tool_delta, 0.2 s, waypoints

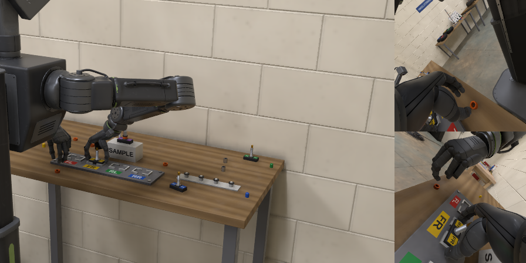R -319 677 1685, 0 100 0, -93 0 37, 62, tips 13 2 105, 20 76 105, 5 77 106, -8 34 49, -18 34 45. L -442 653 1609, 0 100 0, -75 0 66, 30, tips 13 -18 104, 20 -61 105, 5 -60 105, -9 -34 55, -18 -33 50. Base. Camera 1567, 2 31 95, 100 -5 0

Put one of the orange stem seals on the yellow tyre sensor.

R500500496500500500501t500500500i500500500m500500500r499500503l501499503 L500500505500500500501t500501500i500500500m500500500r500500500l499500500 B500500500
